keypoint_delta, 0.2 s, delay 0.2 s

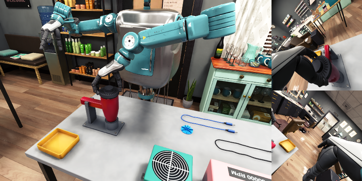R -413 170 731, -7 97 -25, -26 -26 -93, 72, tips 15 -12 123, 16 105 124, 6 44 74. L -110 305 555, 1 100 0, 98 -1 19, 79, tips 15 -1 125, 24 -95 126, 6 -95 125. Base. Camera 518, 1 48 88, 100 -1 0

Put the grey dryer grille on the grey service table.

R500500500499499496501501505t500500500i500500500m500500500 L500499499446500552548499448t501474500i499514501m501514499 B500500500
